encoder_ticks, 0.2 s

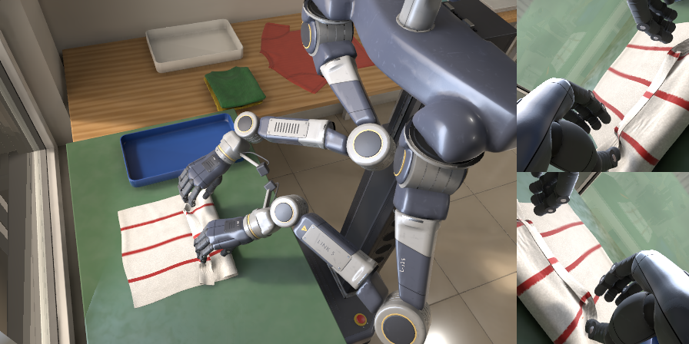R joints -85 67 125 115 4 -53 -95, 441 -88 900, 28 -3 -96, 90 36 26, 30, tips 15 24 124, 21 69 125, 4 69 126, -12 70 122, -28 72 109. L joints 61 39 -115 114 -8 -62 48, 442 72 900, 29 3 -96, -90 37 -26, 30, tips 15 -24 124, 21 -69 125, 4 -70 125, -12 -70 122, -28 -72 109. Torso joints 640. Base. Camera 541 540 1791, -24 -58 -78, -94 33 5
1076,2813,3474,3359,2092,1440,966,30,15,24,124,21,69,125,4,69,126,-12,70,122,-28,72,109,2740,2490,744,3344,1963,1347,2598,30,15,-24,124,21,-69,125,4,-70,125,-12,-70,122,-28,-72,109,640,0,0,2048

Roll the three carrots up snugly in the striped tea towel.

1079,2815,3473,3357,2089,1440,968,29,15,24,125,21,69,125,4,70,125,-12,70,122,-28,72,109,2738,2494,748,3343,1972,1351,2594,30,15,-24,124,21,-69,125,4,-70,125,-12,-70,122,-27,-72,109,640,0,0,2048
